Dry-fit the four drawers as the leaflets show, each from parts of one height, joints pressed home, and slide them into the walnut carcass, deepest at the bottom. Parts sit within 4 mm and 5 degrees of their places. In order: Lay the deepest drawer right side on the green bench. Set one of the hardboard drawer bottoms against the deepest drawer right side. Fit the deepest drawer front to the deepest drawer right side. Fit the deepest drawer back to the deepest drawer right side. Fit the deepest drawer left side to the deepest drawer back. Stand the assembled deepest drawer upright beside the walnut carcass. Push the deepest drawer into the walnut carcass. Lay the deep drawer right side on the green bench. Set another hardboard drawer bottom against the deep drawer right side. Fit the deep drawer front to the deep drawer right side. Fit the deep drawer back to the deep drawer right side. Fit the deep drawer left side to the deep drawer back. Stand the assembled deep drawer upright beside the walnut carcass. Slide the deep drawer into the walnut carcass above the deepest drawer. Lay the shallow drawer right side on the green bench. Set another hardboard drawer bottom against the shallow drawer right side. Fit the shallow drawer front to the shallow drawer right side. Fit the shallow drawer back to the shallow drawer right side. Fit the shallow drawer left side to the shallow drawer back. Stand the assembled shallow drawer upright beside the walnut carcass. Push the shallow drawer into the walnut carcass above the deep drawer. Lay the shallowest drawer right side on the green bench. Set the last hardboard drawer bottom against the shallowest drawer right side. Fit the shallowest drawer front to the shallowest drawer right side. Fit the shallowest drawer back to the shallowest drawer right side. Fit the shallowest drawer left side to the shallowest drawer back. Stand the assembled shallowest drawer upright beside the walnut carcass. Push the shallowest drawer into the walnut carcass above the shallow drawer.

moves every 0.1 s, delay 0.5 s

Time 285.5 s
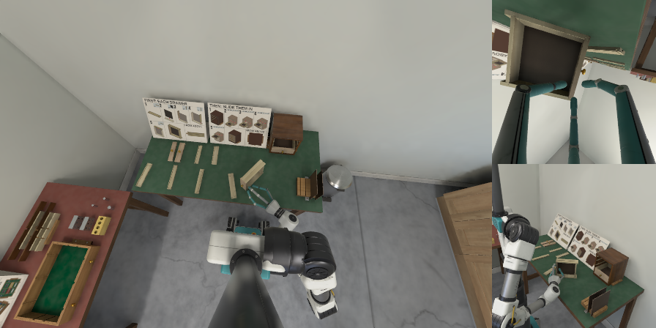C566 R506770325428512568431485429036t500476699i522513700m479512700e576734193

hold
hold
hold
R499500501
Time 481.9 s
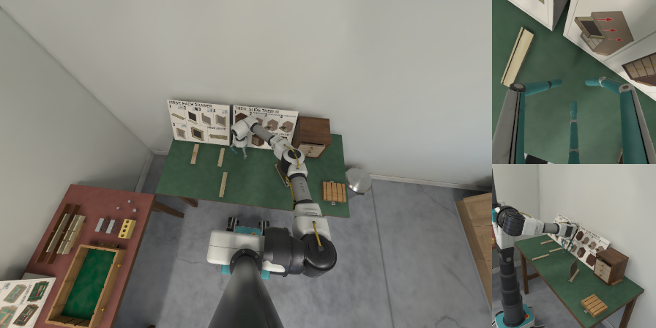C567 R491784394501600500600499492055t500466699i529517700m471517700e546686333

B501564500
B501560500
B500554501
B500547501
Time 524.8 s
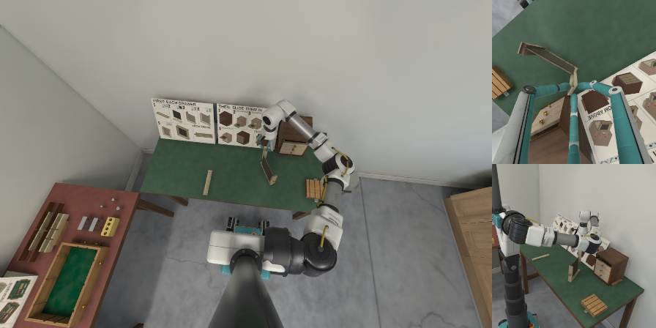C567 R529739381500600500464500593014t500486700i511507700m489507700e596678323

Rt500509497i490493496m508494496
Rt500517493i480488491m517489491
Rt500522491i475485487m524485487
R498503499t500520492
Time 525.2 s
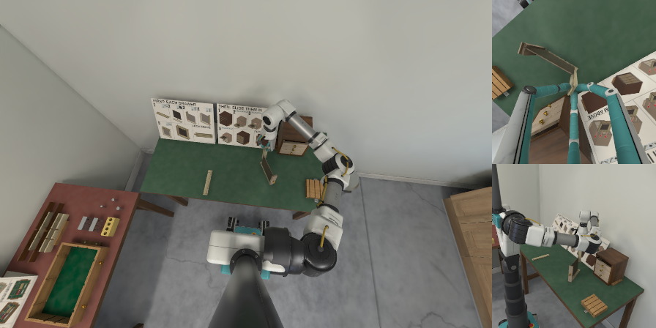C567 R529739381500600500464500593008t500485700i507505700m494504700e596678323

R498510500m524485487
R498518501499500500500
R499524501
R499527501499500499500
R499528500499499499500
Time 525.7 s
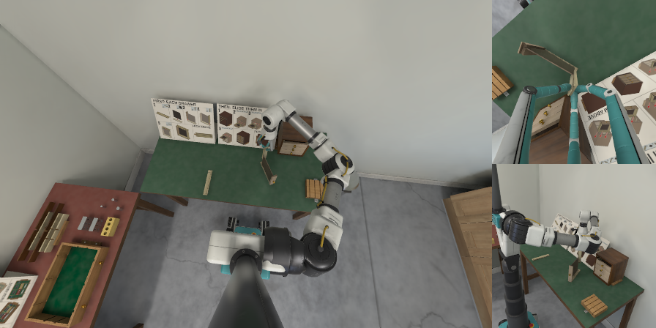C567 R529739380500600500464500593002t500488698i503504699m495504699e596678323

R498527499
R498525499500499500500
R498520499
R499512499
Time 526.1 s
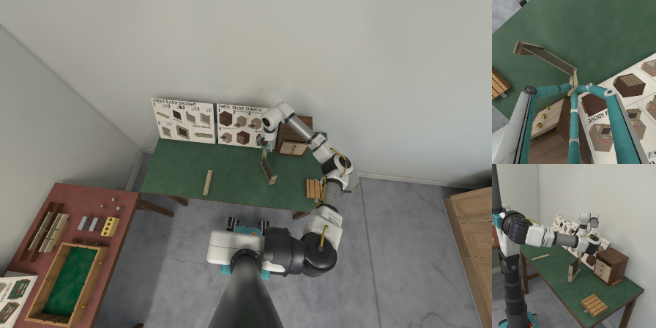C567 R529745381500600499464501593002t500488698i503504698m496503698e595681323

hold
hold
hold
hold
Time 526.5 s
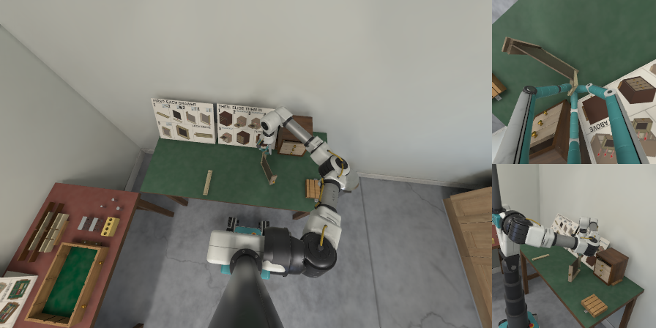C567 R529754381501600498463502593002t500488698i503504698m496503698e594685322

hold
R499501499
R499503498
R499505498501500500500
R499506497
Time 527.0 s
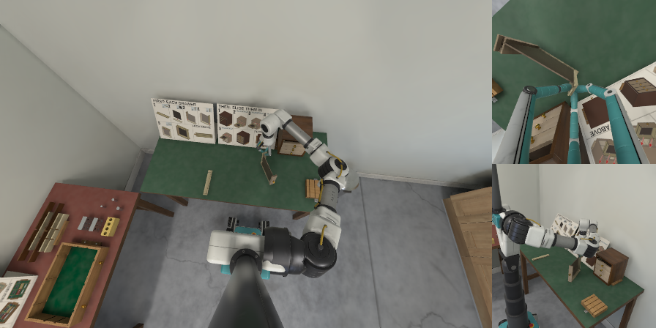C567 R529757381501600498463502593002t500488698i503504698m496503698e594685322

R499506497501501500500
R500505498
R500504499
R499503499
R499503499
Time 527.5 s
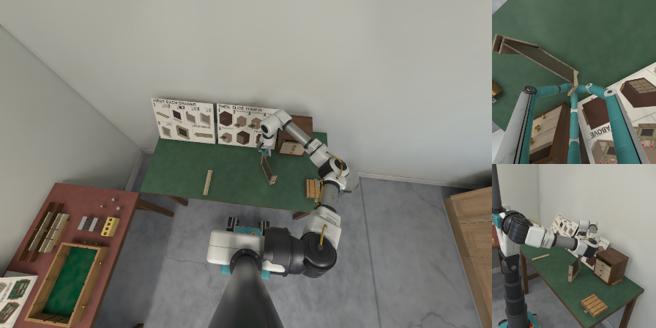C567 R529758381501600499463501593002t500488698i503504698m496503698e594686321

hold
R499502499
R499502499500498500500
hold
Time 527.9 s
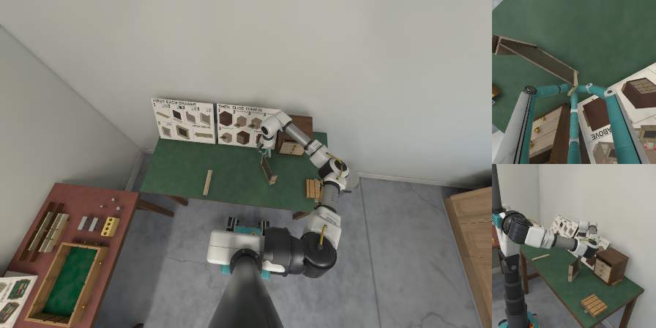C567 R529760381501600499464501593002t500488698i503504698m496503698e594687321

R498501500500497500500
hold
R499501499501500500500
R499501499501502500500
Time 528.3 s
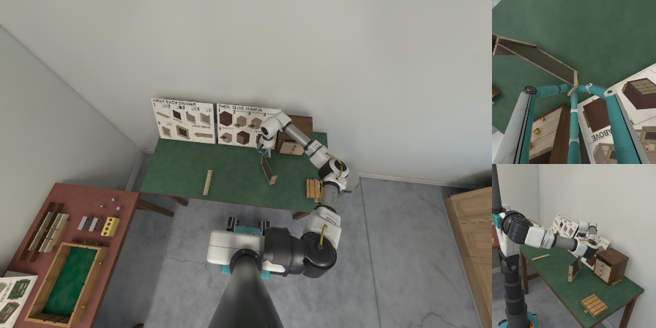C567 R529761381501600499463501593002t500488698i503504698m496503698e594687321

R500501499500503500500
R499501499500503500500
R499502499
R499502499500500500500
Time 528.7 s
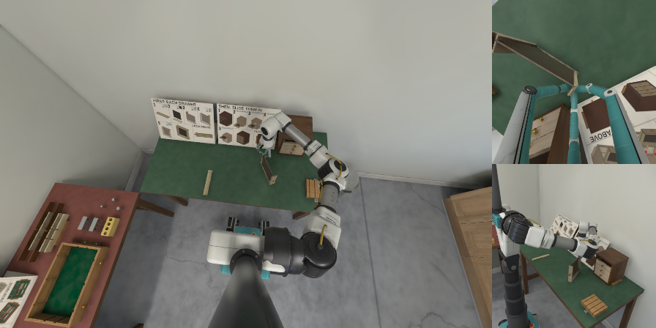C567 R529761381500600499461501592002t500488698i503504698m495503698e594687321

hold
hold
hold
Rt500524490i471481483m530482483
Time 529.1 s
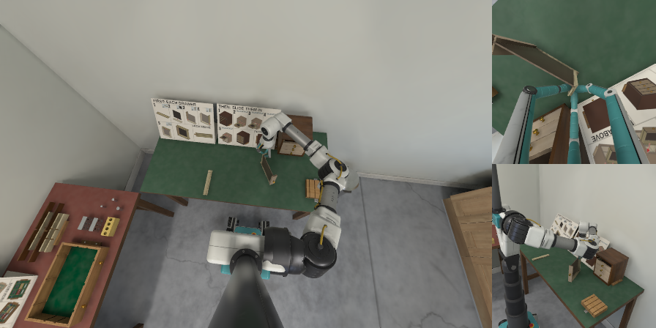C567 R529761381500600500464500593002t500488698i503504698m496504698e594687321

Rt500535483i458474471m543474471
Rt500537482i456473469m544473469
R499500498m544473469
R499500498501500500500t500536482
R499501498
R499503498i456472468
R499504499
R499506499
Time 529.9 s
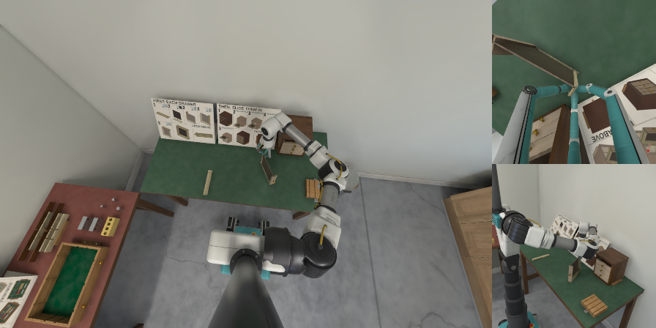C567 R529762381500600500464500593001t500489698i503504698m496504698e594687321

R499508499
R499510498
R499511498
R499513498i457472469
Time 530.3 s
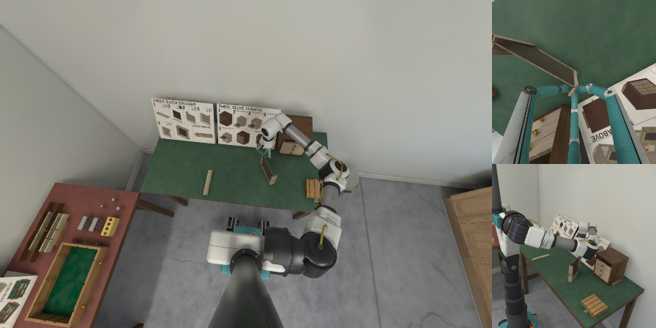C567 R529762381500600501463499593001t500490697i502504698m496504698e595688321

R499514498
R499515498
R499517498
R499500501500500500500
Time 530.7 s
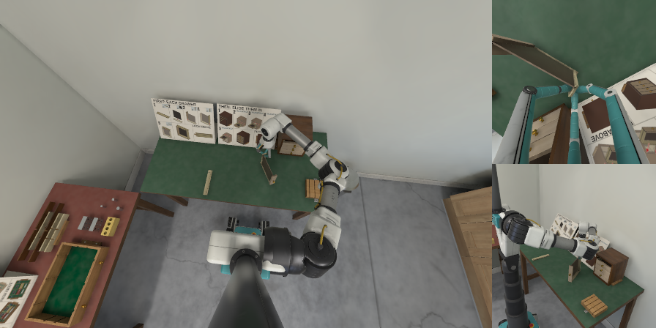C566 R529762382500600501463499593001t500490697i502505698m496504698e595688321

R499499499
R499494500500500500500
Rm545472468
R499496498
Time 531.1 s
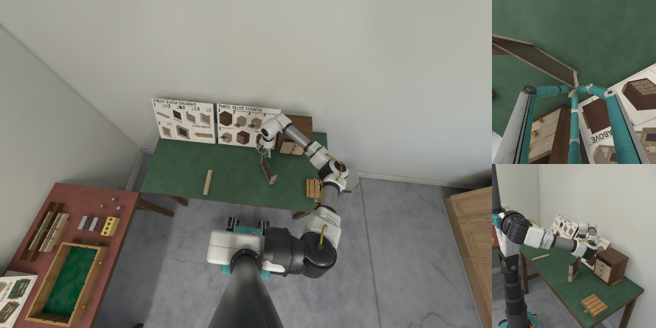C566 R529763383500600501463499593001t500491696i502505698m496505698e594688322

hold
hold
hold
R499490498
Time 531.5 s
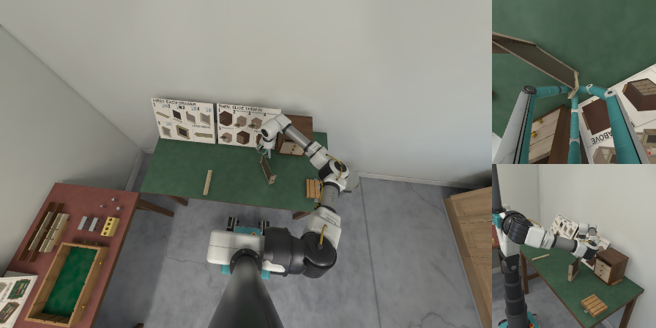C567 R529763381500600501463499593001t500491696i502505698m496505698e595688320

R500482497499501500500
R501476495499505500500
R502477492499510500500
R504483488499516499500
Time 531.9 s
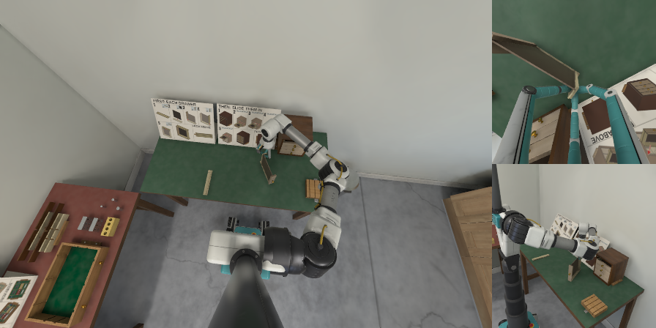C567 R529763381500600501463499593001t500491696i502505698m496505698e595688320

R505491485500522499500
R507496483500525500500
R507498481500526500500
R507498481499527500500
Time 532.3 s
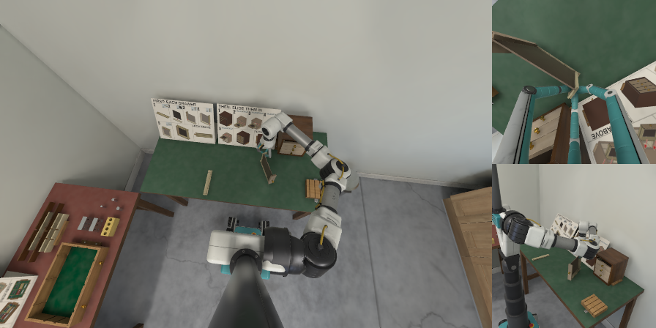C567 R529758380500600501466499594001t500490696i502505698m496505698e597686320

R507498481499527500500
R507499482499527500500
R507499481499527500500
R507499481499527500500
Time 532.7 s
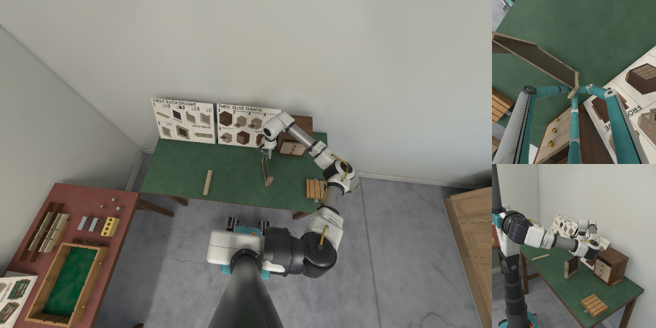C567 R532755376500600501491499600001t500490696i502505698m496505698e601686317

R507498482499527499500e510508488
R507499482499526499500
R506501482500525500500
R505506486500520500500
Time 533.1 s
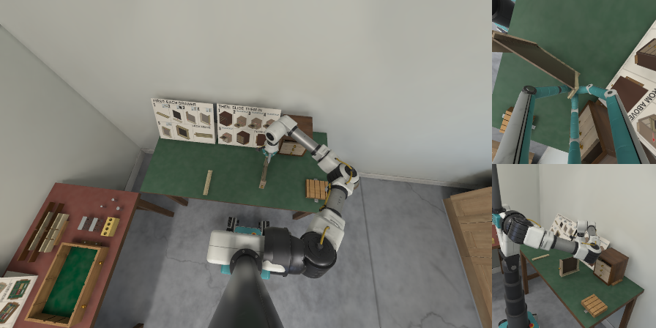C567 R534755370500600501522499598001t500490696i502505698m496505698e605688314

R503511489500514500500
R501514494499508500500
R500514497
R499514498
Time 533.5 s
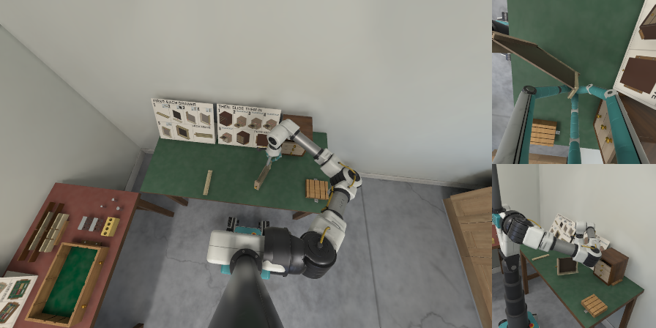C567 R537755364501600500551499586001t500490696i502505698m496505698e608690310

R499512499
R499508499
hold
hold
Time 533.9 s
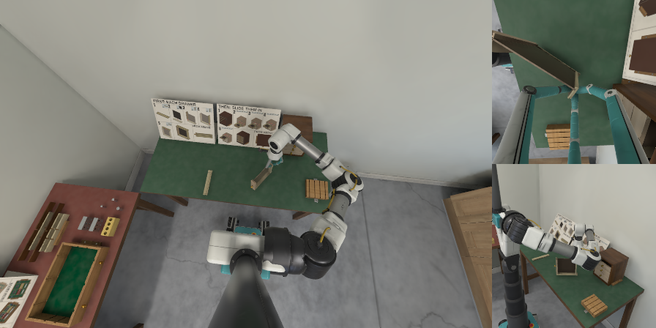C567 R538759361501600500565499576001t500490696i502505698m496505698e609693308

hold
Rt500527488i466477478m535478478
Rt500509497i488492495m513492495
Rt500499500i501500500m499500500
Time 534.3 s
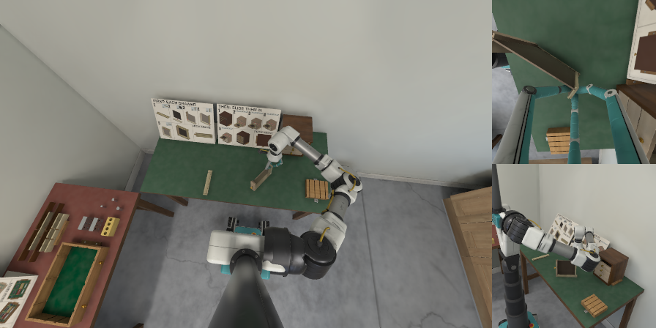C567 R538763360501600500565499576001t500491696i502505698m496505698e609694307

Rt500499500i501500500m499500500
Rt500499499i501500499m499500499
Rt500499499i501500499m499500499
Rt500494501i506502500m495503500
Rt500484502i515506500m487506500
Rt500480503i522509501m483508501
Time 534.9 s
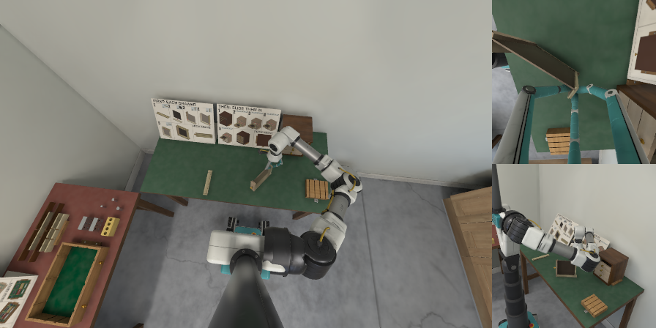C567 R539763360501600500565500576007t500487697i504507699m493506699e609694307

Rm486507501
Rt500496501i508503501m492504500
Rt500501500
R498497499t500502500
R498489499501500500500
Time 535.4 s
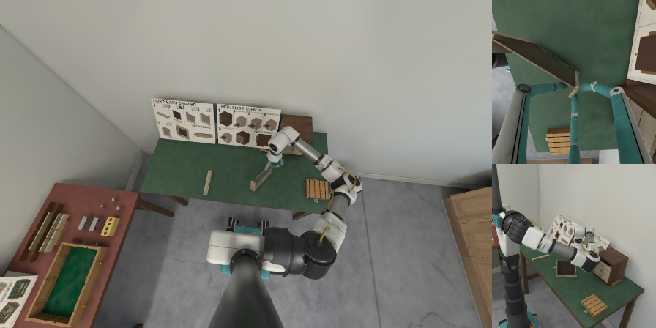C567 R539763360501600500565500576037t500471699i519513699m481512699e609694307

R497478499t500501500
R493464499501502500500
R485456497501504500500
R469458494500509500500
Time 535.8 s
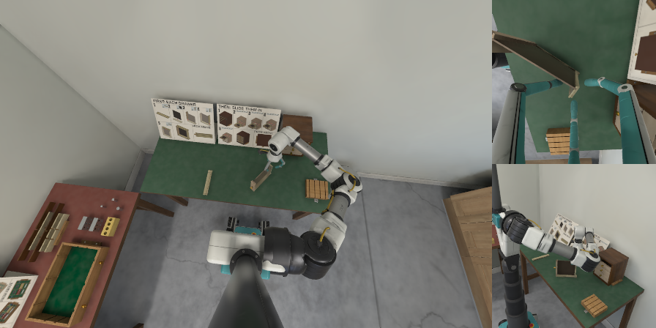C567 R539763360501600500565500576051t500467699i527516700m473516699e609694307

R454467490500514500500e477487525
R441484487500518500500e466494528
R436499487500520500500
R435513486500521500500
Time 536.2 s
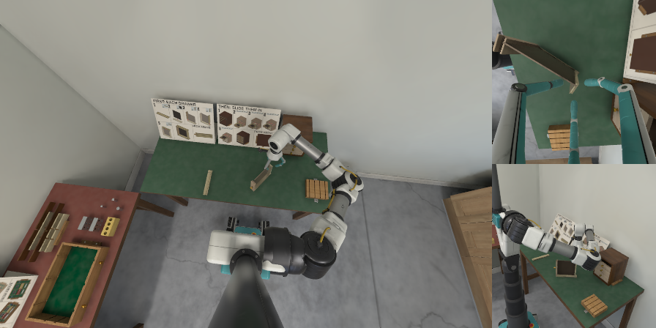C567 R537754360501600501566499575051t500468699i527516700m473516699e608691309

R436521486500521501500
R437527486500520501500
R439530486500519501500
R440533486500519500500
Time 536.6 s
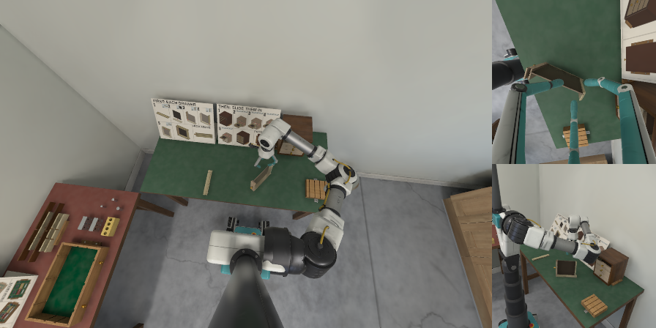C567 R520747357501600501579499561051t500468699i527516700m473516699e598688318

R441534487500519500500
R442536487501518500500e451527498
R443536488501518501500
R443538487501518501500
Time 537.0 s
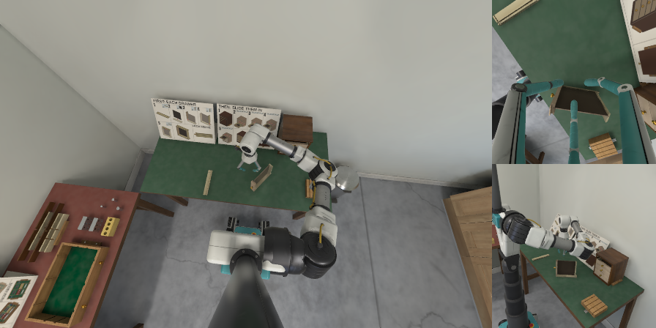C567 R499755353500600500591500541051t500468699i527516700m473516699e581695323

R444538488501518501500
R444538488501518500500
R446537488501517501500
R453532489501515501500
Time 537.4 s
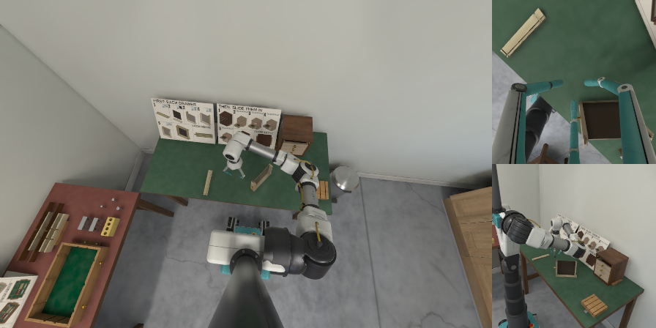C567 R480767348501600500598499520051t500468699i527516700m473516699e564704324

R463525491501511501500
R477514495501507500500
hold
R496501498
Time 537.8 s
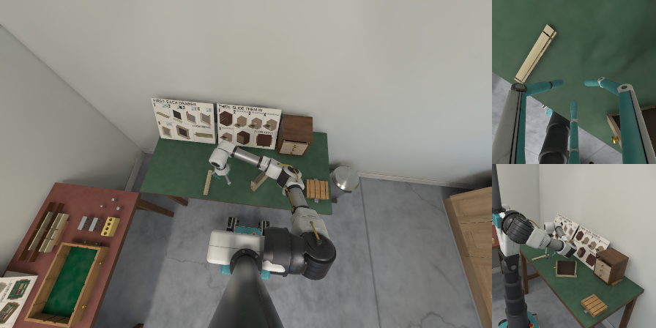C567 R461780345501600500600499499051t500468699i527516700m473516699e547710321

R499500499
R499499499500500501500
hold
B500504500
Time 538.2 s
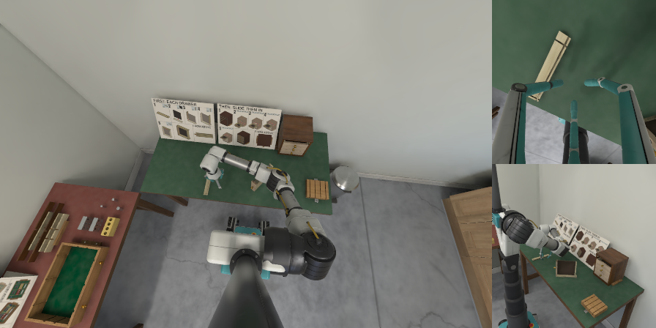C567 R452787343501600500599500489051t500468699i527516700m473516699e538712318

B500516499
B500531499
R494501500 B500538499
B500533499
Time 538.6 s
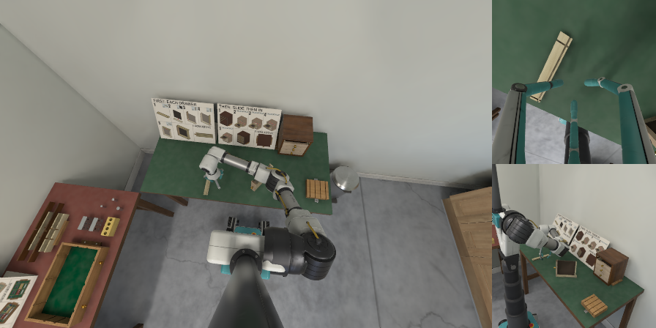C567 R452787343500600500599500488051t500468699i527516700m473516699e538713318

B501518499
hold
hold
hold
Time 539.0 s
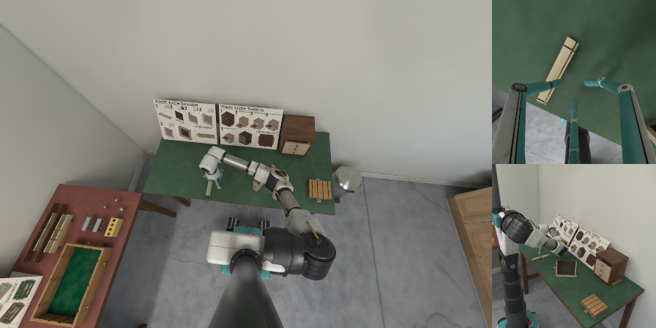C566 R448787343499600500599501488051t500468699i527516700m473516699e532712319

hold
hold
hold
hold
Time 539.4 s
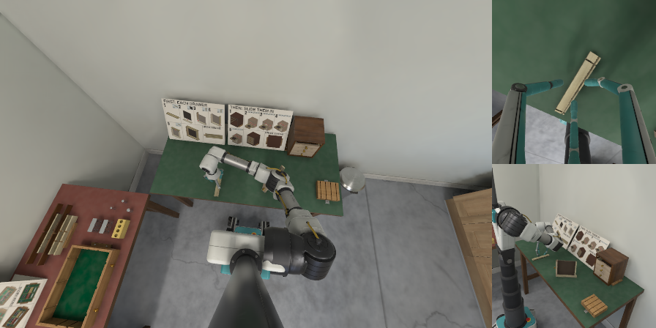C567 R455787342500600500599500488051t500468699i527516700m473516699e544713317

hold
hold
hold
R500508498
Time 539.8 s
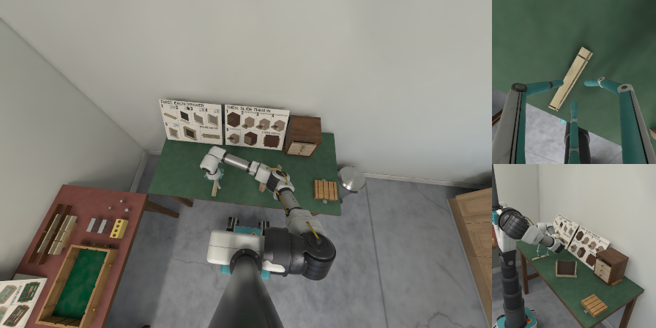C567 R451787343499600500599501488051t500468699i527516700m473516699e537713318

R500516497
R500521497
R500519498
R499512499
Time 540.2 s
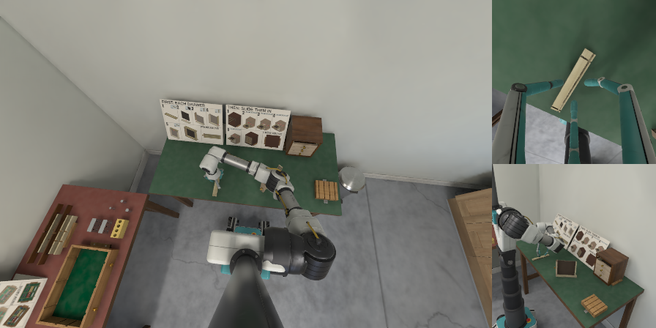C567 R452787343500600500599500488051t500468699i527516700m473516699e539713318

hold
R499501499
hold
hold
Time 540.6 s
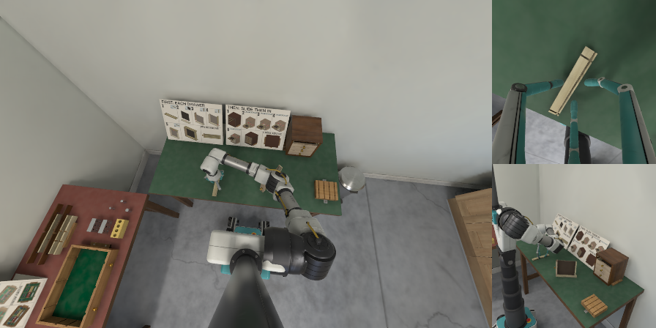C567 R452793342500600500599500488051t500468699i527516700m473516699e538714317

hold
Rt500505500i495497500m504497500
hold
Rt500505500i495497500m504498500
Rt500505500i495497500m504498500
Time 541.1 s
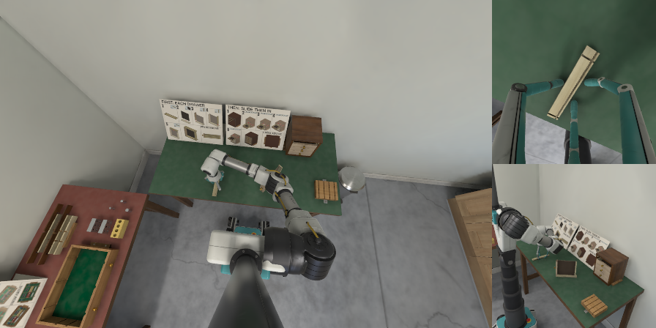C567 R452795342500600500599500488051t500468699i527516700m473516699e538715316

Rt500505500i495497500m504498500
Rt500499500i500499500m504497500
Rm504497500
Rm504497500
Rm504497500
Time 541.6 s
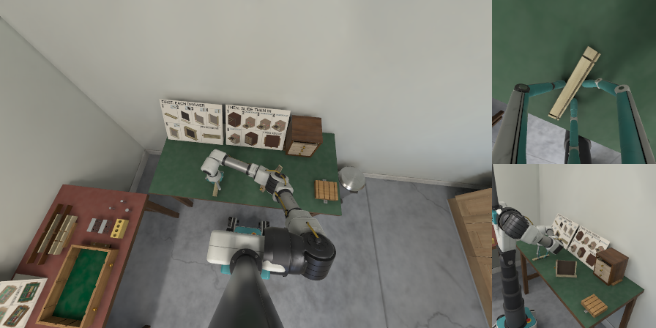C567 R452795342500600500599500488039t500474700i522513700m478513699e538715316

Rm504496500
Rm505496500
Rm501498500
Rt500509498i490495497m509494497
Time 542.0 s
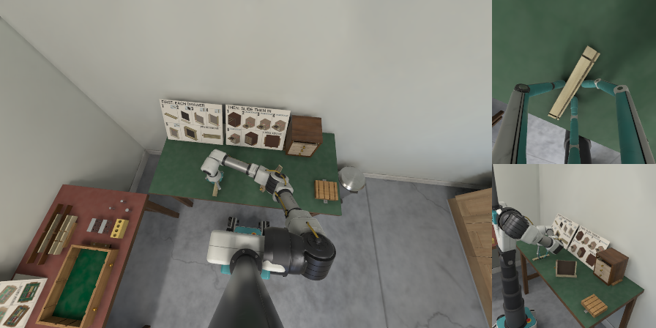C567 R452795342500600500599500488036t500472700i521512700m482511700e538715316

Rt500516495i481490493m517489492
Rt500522493i477486491m523485489
Rt500522493i487487494m515484492
R499494499t500521494i497488498m505483496
R499486499t500520494i498487498m503482496
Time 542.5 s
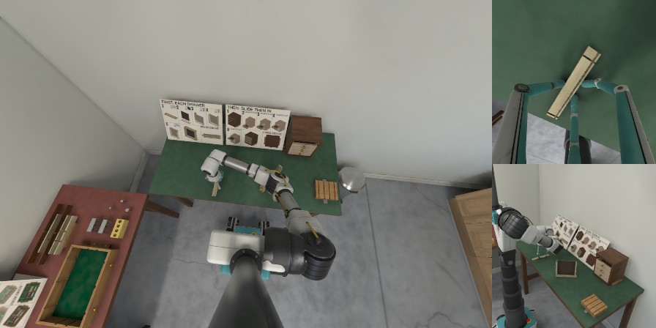C567 R452794342500600500599500488035t500472700i521512700m484510700e538715316

R499477499i497486497m502481496
R500472499
R500474499i498486497m501481496
Ri500486497m500481496
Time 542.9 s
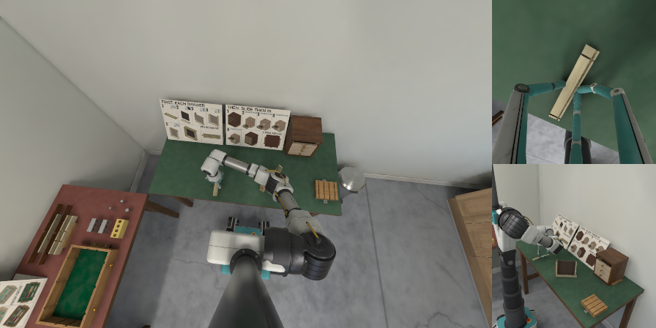C567 R452795342500600500599500488019t500474699i507509696m497510696e538715316

R499492499m499480496
Ri501487498
Rt500523493i502487498
Ri503486498m498482497
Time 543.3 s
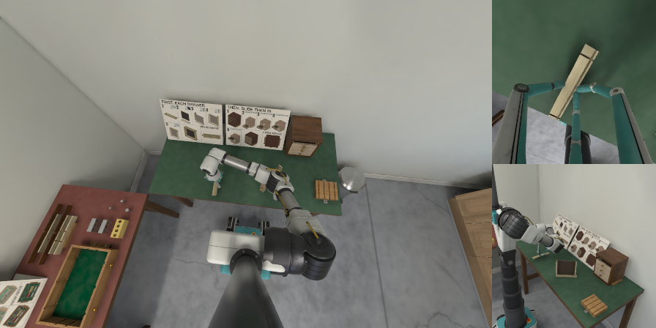C567 R452787342499600500599501488018t500473699i508508696m497508696e539712319

hold
B500491500
B500476501
B501460502
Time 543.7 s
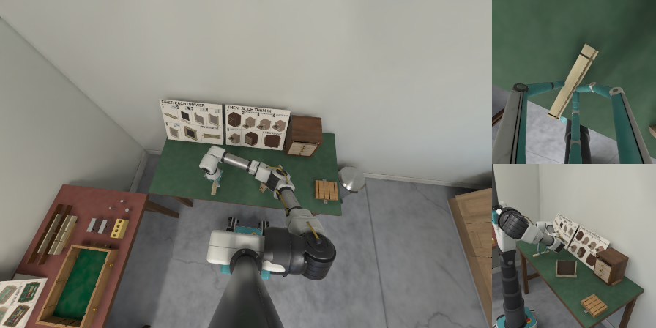C567 R452785342499600500599501488018t500472699i508507696m496507696e539711319

B501450502
B501447502
B501453502
R498499499 B501467501
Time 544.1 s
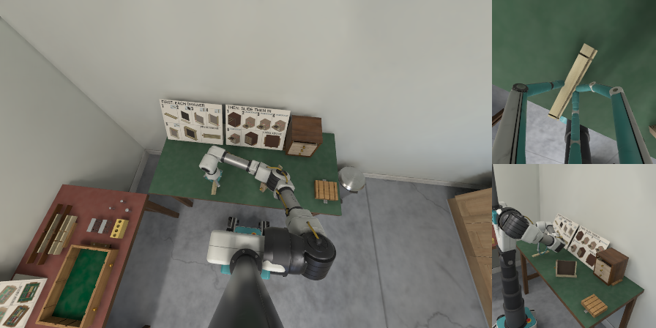C567 R454785342500600500599500488018t500471699i509506696m496506696e544711319

B500485500
hold
hold
hold
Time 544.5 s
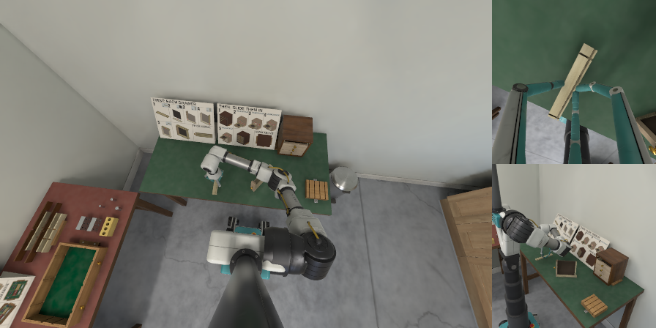C567 R454784342499600500599501488018t500471699i509506696m496506696e544712319

hold
hold
Rt500525492
hold
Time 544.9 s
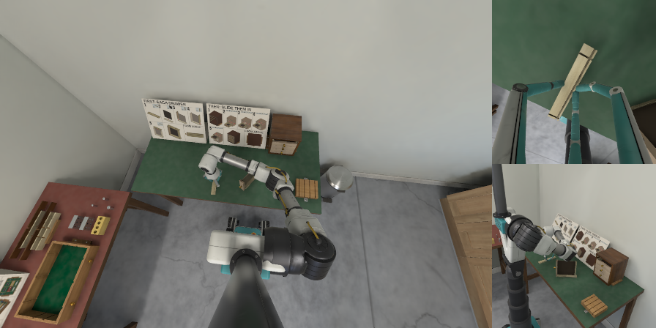C566 R447784343499600500599501488018t500471699i509506696m496506696e531711320

hold
hold
hold
R506486500500492500500 B500500500
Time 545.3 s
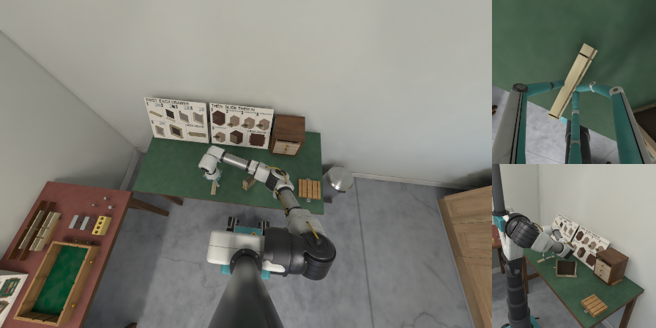C567 R452785342500600500599500488018t500471699i509506696m496506696e540711319

R513472501500483500500
R522456503500474500500
R527447503499468500500
R531442503499463499500
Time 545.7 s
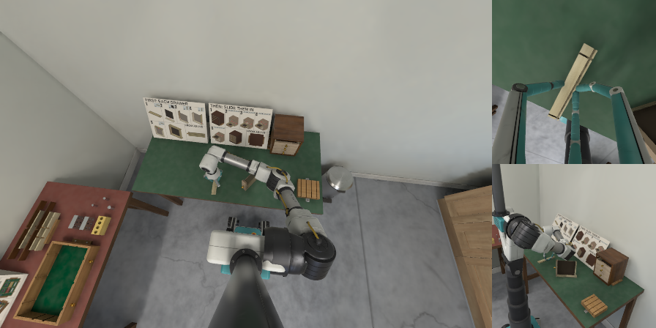C567 R452784342499600500599501488018t500471699i509506696m496507696e539711319

R533441503498460499500e531468518
R536442503498457499500e534464517
R538445504498455500500e537454518
R541449505498451500500
